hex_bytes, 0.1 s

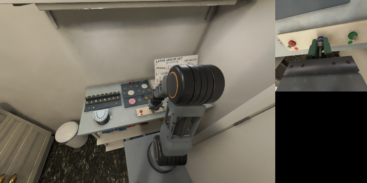R 121 622 381, -2 99 11, 97 0 24, 17. Base. Camera 663, 0 75 67, 100 0 0

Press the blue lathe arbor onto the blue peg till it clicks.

8008008008028077FFA7F800800800
